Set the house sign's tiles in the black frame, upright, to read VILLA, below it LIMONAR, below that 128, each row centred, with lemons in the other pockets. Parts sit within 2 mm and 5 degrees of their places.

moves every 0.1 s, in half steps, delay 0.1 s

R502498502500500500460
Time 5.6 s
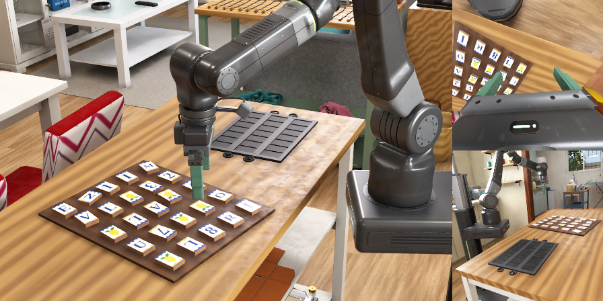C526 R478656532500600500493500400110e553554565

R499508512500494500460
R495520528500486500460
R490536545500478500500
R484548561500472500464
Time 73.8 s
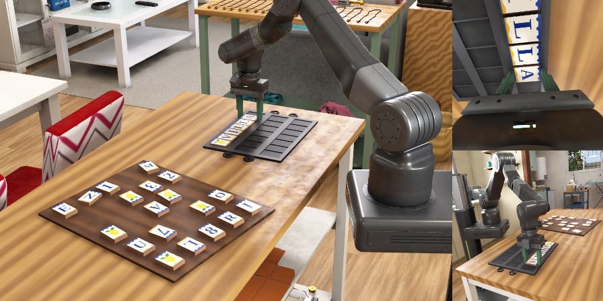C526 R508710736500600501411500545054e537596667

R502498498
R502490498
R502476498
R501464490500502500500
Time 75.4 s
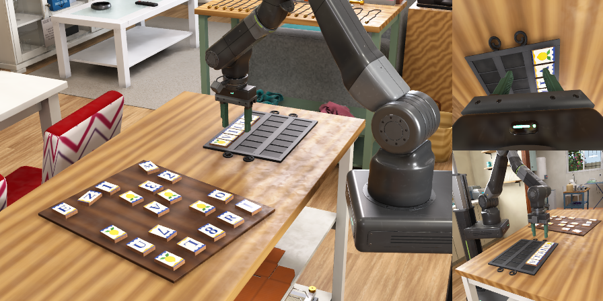C526 R496697687500600501415500553063e534571636

R476500393500506500500
R476498393
R478498393498504500500
R478498393498506500500
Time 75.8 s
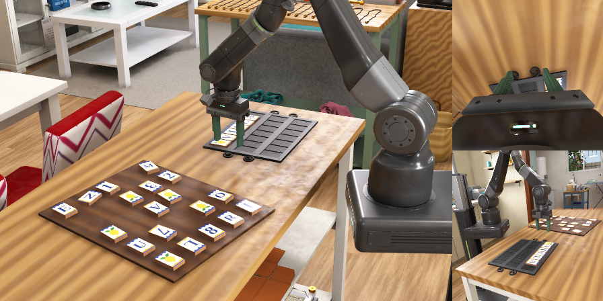C526 R490698664500600501417500556063e532567622

R476498393
R476498393500504502500
R478498393500506502500
R478498393
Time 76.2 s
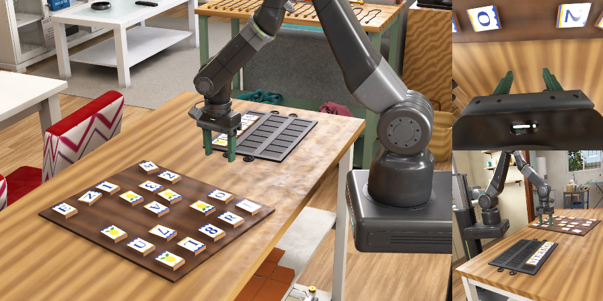C526 R485697640500600501419500559063e531564609

R476498395498504500500
R478500397498506500500
R479504404
R482510414500504500500
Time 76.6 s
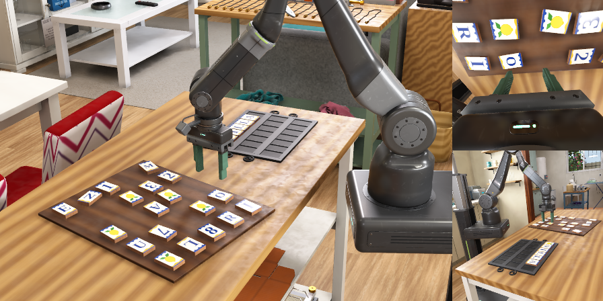C526 R479697617500600500422500562063e529564597

R483516426500506502500
R487518443
R494520459498504500500
R496516476
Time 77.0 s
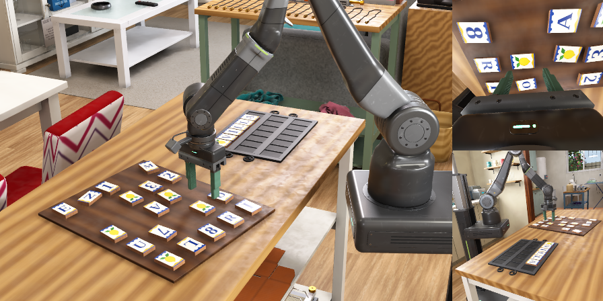C526 R475701601500600501423499564063e526566587

R497512488
R501506494
hold
hold
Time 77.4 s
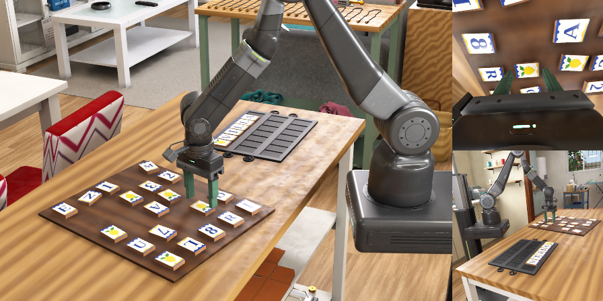C526 R475704597500600500424500565063e524568585

R502498502500502500500
hold
hold
R500512500
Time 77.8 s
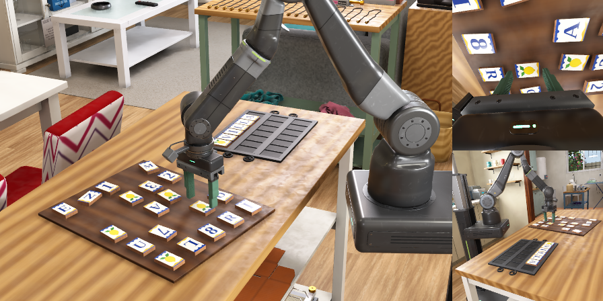C526 R475704597501600500425500566063e524568585

R500522500
R502522500
R502514500
R502506500
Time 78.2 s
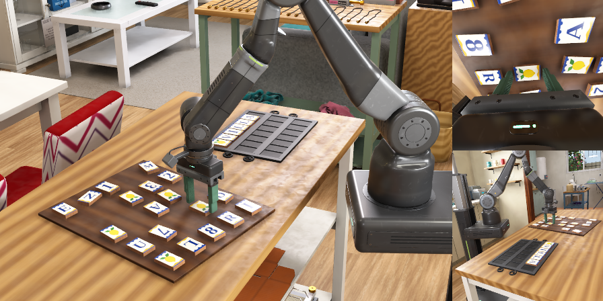C526 R474708597501600500425500566063e521570585

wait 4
R502500500
R502500502
hold
hold
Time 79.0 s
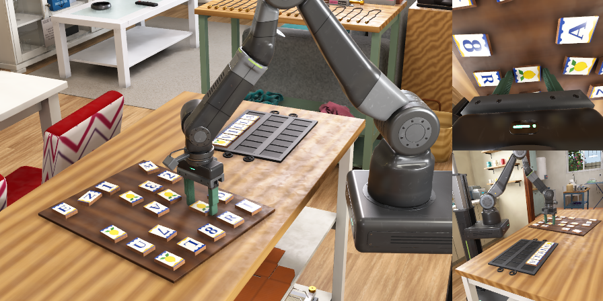C526 R475709597500600500425500566063e520571585

hold
R502498500500500500478
hold
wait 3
R502500500
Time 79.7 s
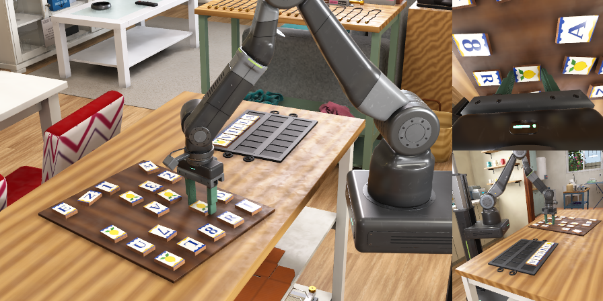C526 R475709597501600500425500566055e520570585

R502492500
R502480500
R504468504500492502500
R505462515500476502500
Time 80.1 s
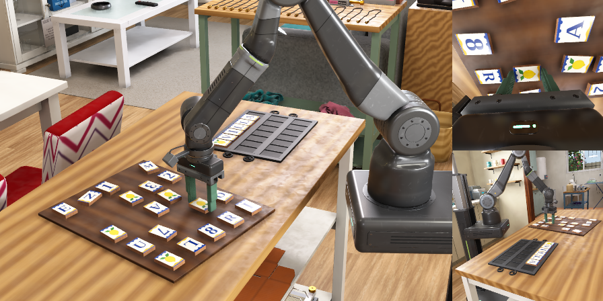C526 R475706597500600500424500565054e522569585

R507464527500466500500
R510470539500464500500
R513480550500464500500
R517486556500462500500
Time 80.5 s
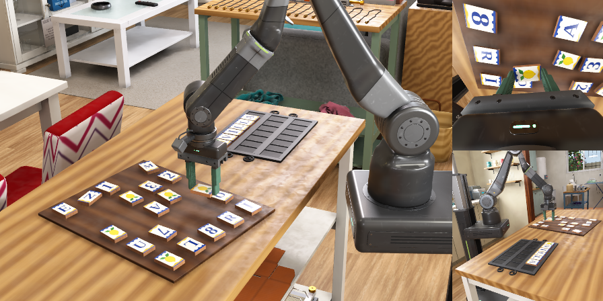C526 R476699604500600500411500545054e527565589

R518492560500462500500
R516496562502464500500
R516498562502464500500
R516498560500464500500
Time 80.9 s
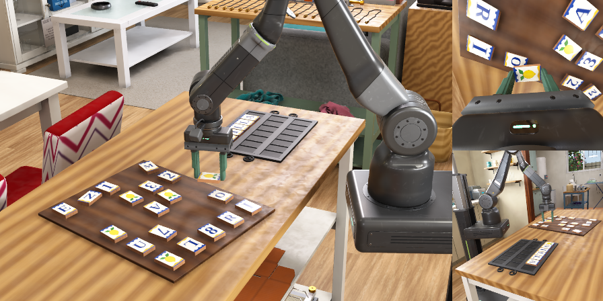C526 R480698617500600500402500518054e529564596

R518498560500464500500
R516498560502462500500
R516498560502462500500
R516498560500464500500
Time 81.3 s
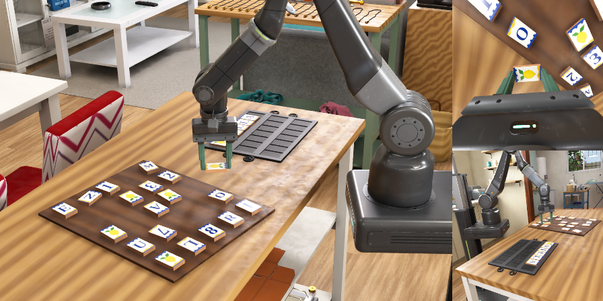C526 R483698631500600500401500489054e530564603

R516500562500464500500
R518500562500464500500
R518498560502462500500
R518498560502462500500
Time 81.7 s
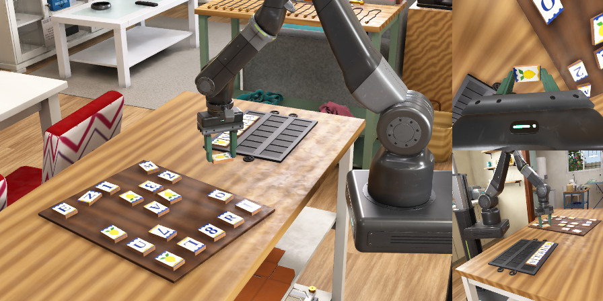C526 R487698645500600500407499462054e531564611

R516498560500464500500
R516498560500464500500
R516498560502462500500
R519498558502462500500
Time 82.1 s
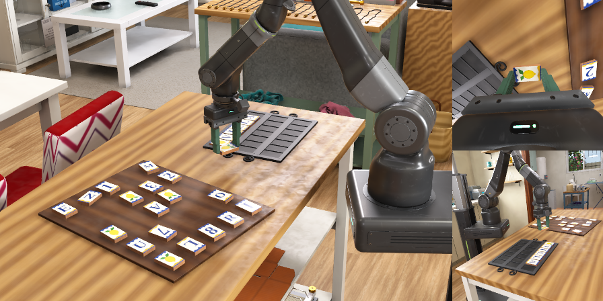C526 R490698658499600500422499438054e532566619

R519498558500464500500
R516498560500464500500
R516500560502464500500
R517498558502464500500
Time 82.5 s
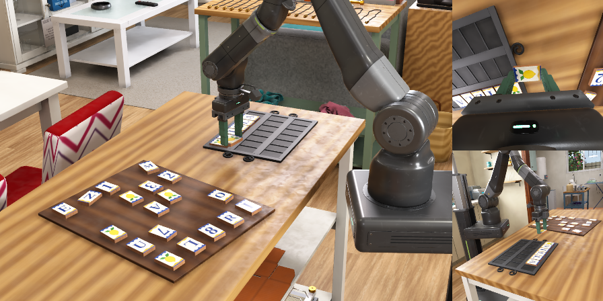C526 R493698672499600500442499418054e533568627

R517498558500462500500
R518498560500462500500
R518498560502464500500
R517498558502464500500
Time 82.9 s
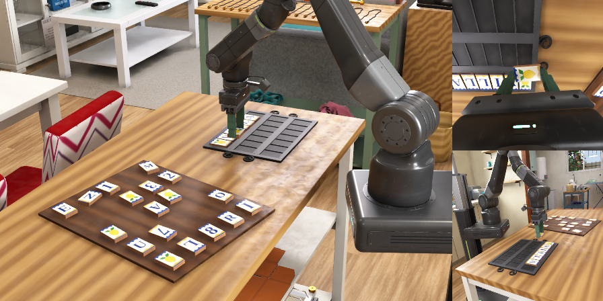C526 R497698685499600499468499405054e535570634

R517498558500464500500
R516496560500464500500
R516498560502462500500
R517498558502462500500
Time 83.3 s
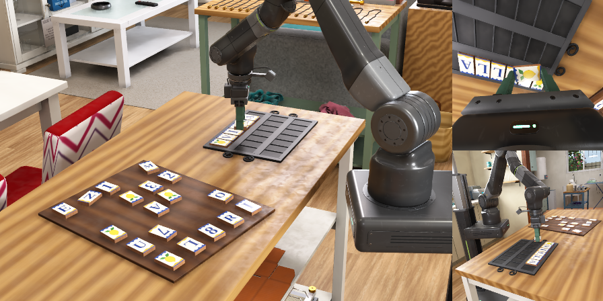C526 R500698699500600499495499400054e536574642

R517498558502464500500
R519498558500464500500
R516498560500464500500
R516498560502464500500
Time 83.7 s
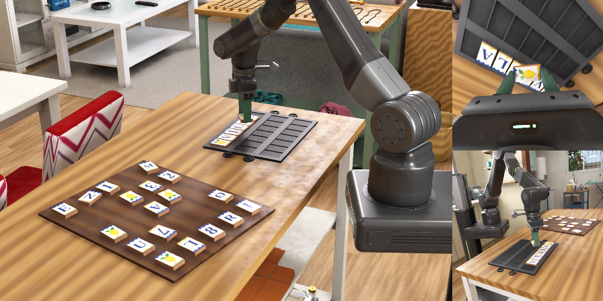C526 R504698712500600499523499403054e538578649

R517498558502462500500
R517498558500462500500
R516498560500464500500
R516498560502464500500
